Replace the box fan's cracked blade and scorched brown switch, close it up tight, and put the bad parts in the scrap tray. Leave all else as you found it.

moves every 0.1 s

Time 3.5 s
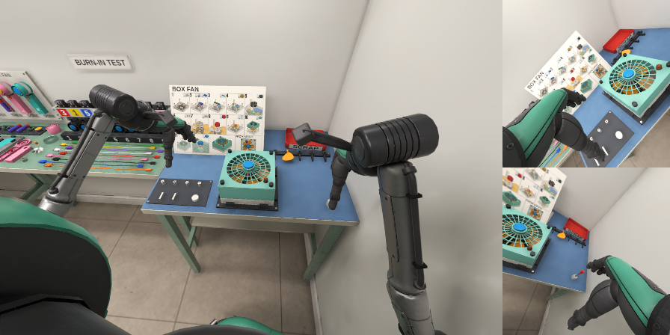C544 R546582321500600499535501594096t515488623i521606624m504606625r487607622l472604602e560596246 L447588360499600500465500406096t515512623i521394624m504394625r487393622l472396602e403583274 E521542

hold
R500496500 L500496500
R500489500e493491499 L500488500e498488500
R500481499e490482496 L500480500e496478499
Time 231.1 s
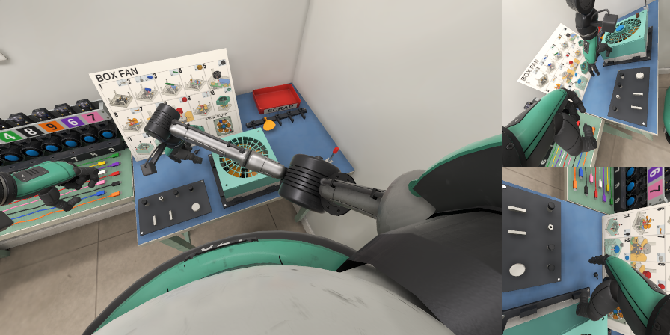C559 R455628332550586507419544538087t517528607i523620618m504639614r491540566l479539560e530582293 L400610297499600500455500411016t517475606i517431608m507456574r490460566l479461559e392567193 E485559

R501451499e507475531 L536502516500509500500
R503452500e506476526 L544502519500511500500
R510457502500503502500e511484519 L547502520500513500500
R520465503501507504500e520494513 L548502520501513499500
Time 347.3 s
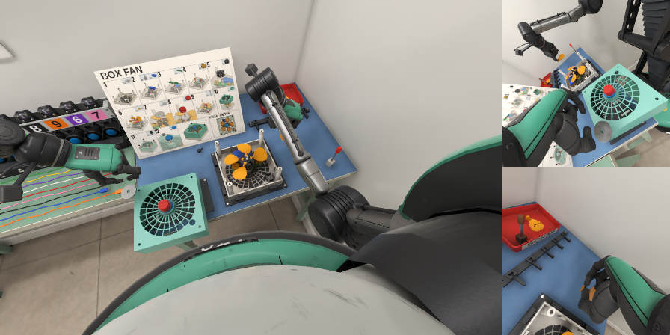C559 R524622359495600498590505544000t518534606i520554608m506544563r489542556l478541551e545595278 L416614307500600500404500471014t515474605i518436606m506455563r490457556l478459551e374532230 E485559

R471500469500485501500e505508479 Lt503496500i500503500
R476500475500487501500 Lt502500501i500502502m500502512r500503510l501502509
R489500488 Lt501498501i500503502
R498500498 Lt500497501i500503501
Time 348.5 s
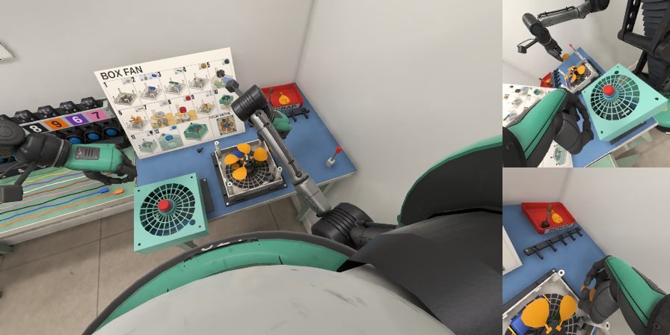C559 R515622349494600497581506558000t518534606i520554608m506544563r489542556l478541551e547597271 L416614307500600500404500471000t517463607i520449608m506457574r490460566l479461560e375532230 E485559

Lt500495500
Lt500495499
R494500493500497500500 Lt500499498i500502498
R485500485500492501500 Lt500498498i500503498m500500497r500499498l500500498
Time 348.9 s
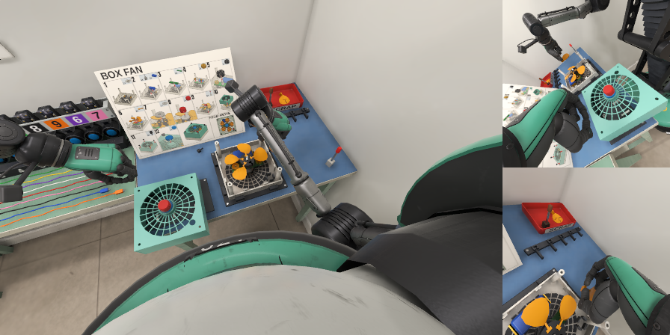C559 R514622348494600497580506560000t518534606i520554608m506544563r489542556l478541551e547598270 L416614307500600500404500471000t517460607i519448608m506457574r490460566l479461560e375532230 E485559

R479500478500489501500 Lt501498498r500500497l500500497
R475500474499487501500 Lm500500497r500500497
R477503476499487501500 Lm500500497r500500497l500500498
R481507481499489501500 Lr500499498l500499498
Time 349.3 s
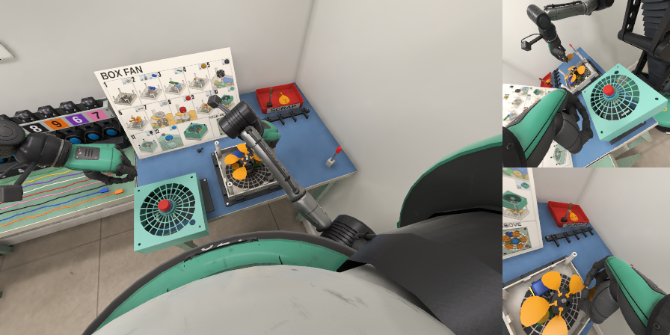C559 R505622338493600495568508573000t518534606i520554608m506544563r489542556l478541551e548599264 L416614307500600500404500471000t517460606i519449608m507457571r490460562l479461557e375532230 E485559

R488512487500493501500 Lm500500498
R493516493
R497517497
R499517499
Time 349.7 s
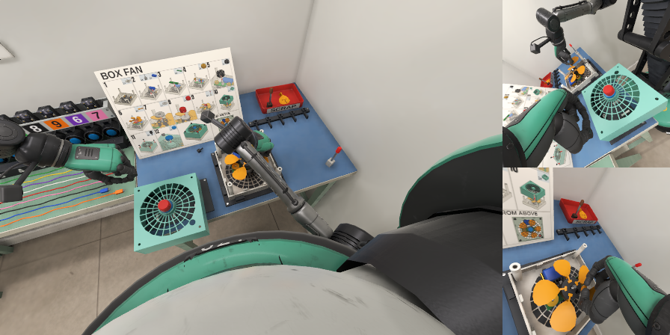C559 R501628334493600495563509577000t518534606i520554608m506544563r489542556l478541551e549600260 L416614307500600500404500471000t517460606i519449608m507457569r490459561l478460555e375532230 E485559

R501511500 Lt500498499
R501504500
hold
hold
hold
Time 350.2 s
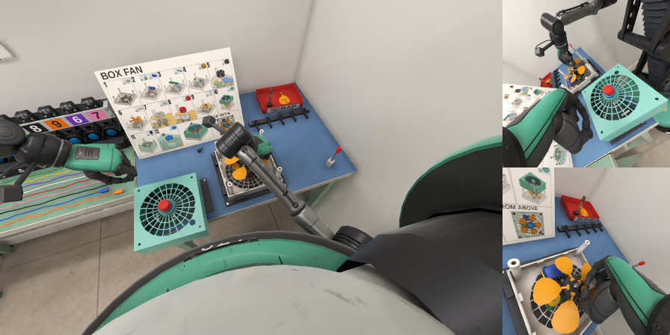C559 R501631334492600495563509577000t518535606i520554608m506544563r489542556l478541551e549600259 L416614307500600500404500471000t517460606i519449608m507457569r490459561l478460555e375532230 E485559

R500500500500501500500 Li500501499
R499502499499504500500
R498503499499506500500 Lt500499499
R498503499
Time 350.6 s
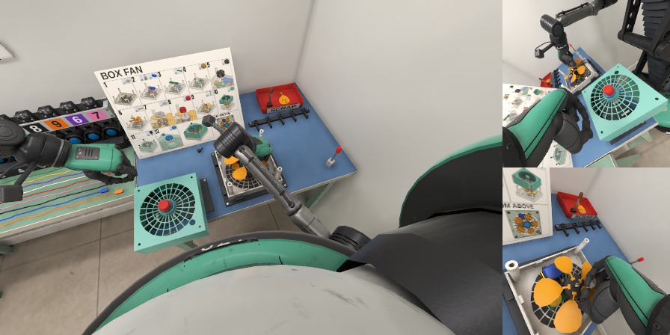C559 R501632334492600495568509573000t518535606i520554608m506544563r489542556l478541551e547600259 L416614307500600500404500471000t517461606i519449608m507457569r490459561l478460555e375532230 E485559

R499503500
R500503500e503500502
R501503500
R501504500
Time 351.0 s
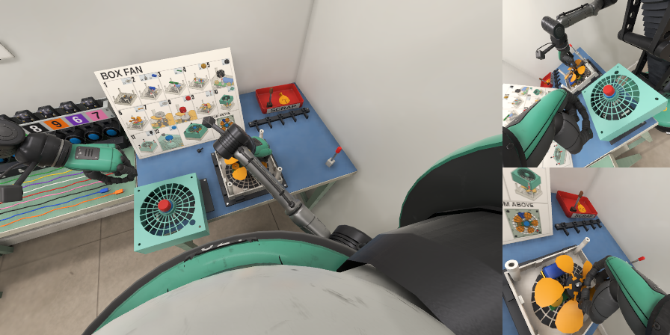C559 R500633334492600495568509573000t518535606i519555608m506544563r489542556l478541551e548600260 L416614307500600500404500471000t517461606i519449608m507457569r490459561l478460555e374532230 E485559

R500500500
Lt501498499
hold
Li500502499
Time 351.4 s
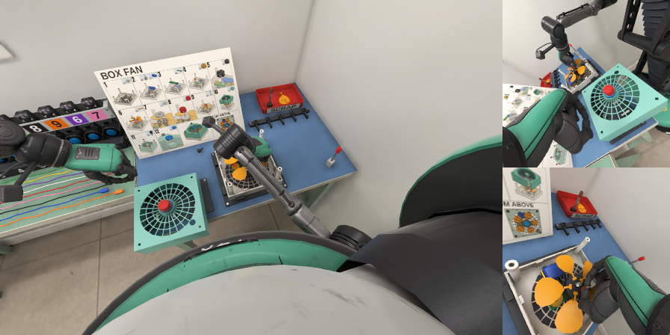C559 R501633334492600495568509573000t517535606i519555608m506544563r489542556l478541551e548600260 L416614307500600500404500471000t518461606i519449608m507457569r490459561l478460555e375532230 E485559

hold
hold
R501498500
R502497501
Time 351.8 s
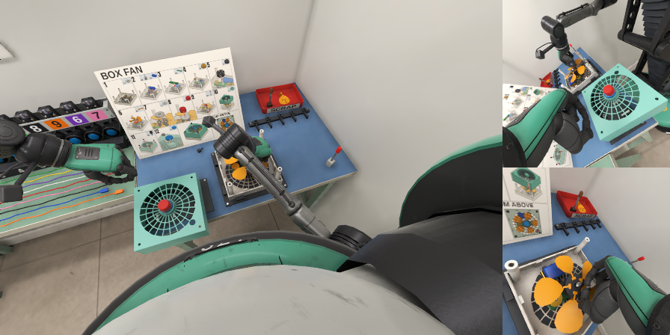C559 R501633334492600495568509573000t518535606i519555608m506544563r489542556l478541551e548600260 L416614307500600500404500471000t518461606i519449607m507457569r490459561l478460555e375532230 E485559

hold
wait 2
R500499500
R500498501
R500499501
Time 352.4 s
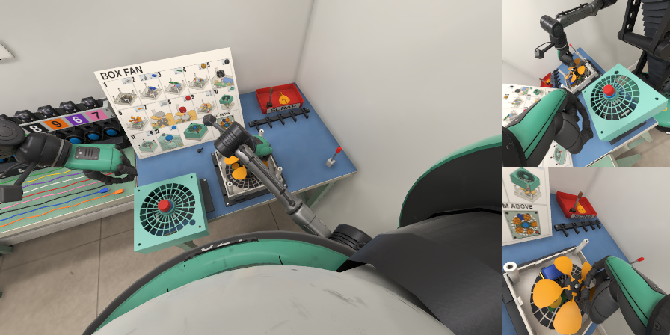C559 R501632334492600495568509573000t518535606i519555608m506544563r489542556l478541551e548600260 L416614307500600500404500471000t518461606i519449607m507457569r490459561l478460555e375532230 E485559

R500501500
R500503500
R500504500
R500504500
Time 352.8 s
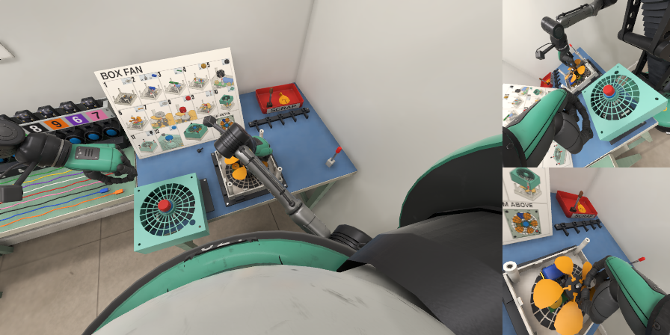C559 R501634334492600495567509573000t518535606i519555608m506544563r489542556l478541551e548600260 L416614307500600500404500471000t518461606i519449607m507457569r490459561l478460555e375532230 E485559

R500504500
R501504500
R501505500
R500504500
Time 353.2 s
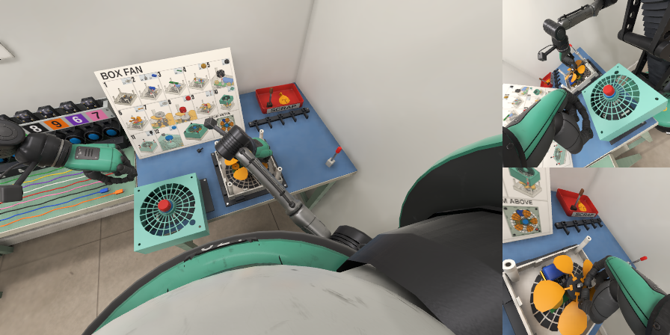C559 R501636334492600495568509573000t518535606i519554608m506544563r489542556l478541551e548600259 L416614307500600500404500471000t518461606i519449607m507457569r490459561l478460555e375532230 E485559

hold
hold
Rt501503499i500496498r500501499
Rt500501499i500499499
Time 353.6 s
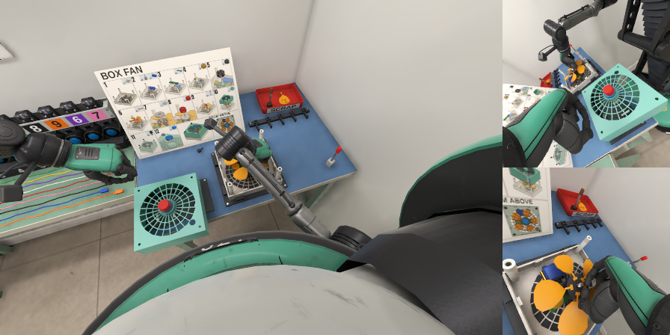C559 R501636334492600495568509573000t518534606i519554608m506544563r490543556l478541551e548600259 L416614307500600500404500471000t518461606i519449607m507457569r490459561l478460555e375532230 E485559

Rt500499500i500501500r500499500
R500499499i500502500r500499500
R500495499t500497500i500502500
R499491498t500496500i500505500m500500502r500500502l500499501
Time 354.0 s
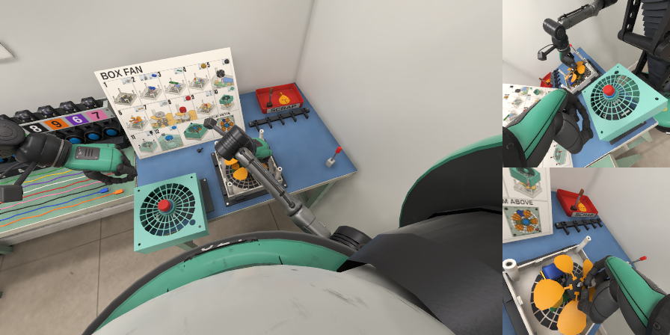C559 R501634334492600495567509573003t518532606i519557608m506544563r490542556l478541551e548600259 L416614307500600500404500471000t518461606i519449607m507457569r490459561l478460555e375532230 E485559

R496493495t500498500i499506500m500499506r500499504l500499504
R493498492t500501500m500498507r500499503l500499503
R493502492i499502500m500499507r500499506l501499506
R495503494m500500505l501499504 Li500501499
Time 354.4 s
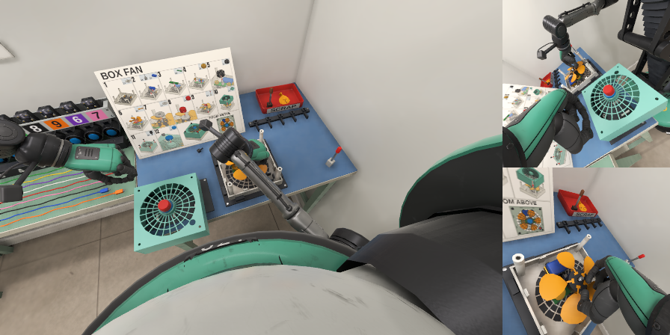C559 R498634331492600495568509573005t518532606i518562608m507543571r490540562l478539557e547600258 L416614307500600500404500471000t518461606i519449607m507457569r490459561l478460555e375532230 E485559

R498505497r500500504l501499504
R500506499m500501502r500500502
Rr500500502 Lt500499499
R501502500
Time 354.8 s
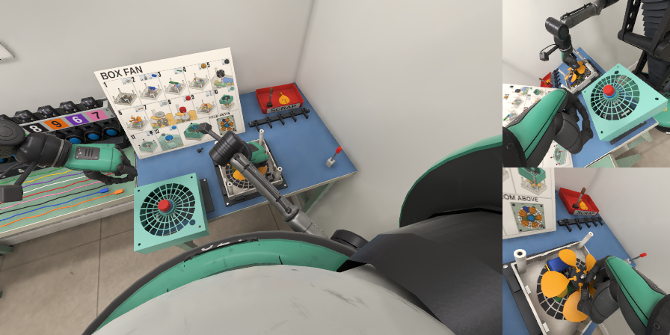C559 R498635331492600495567509573005t518532606i518562608m507544574r490540566l479539560e547600257 L416614307500600500404500471000t518461606i519449607m507457569r490459561l478460555e375532230 E485559

hold
R500500500
hold
hold
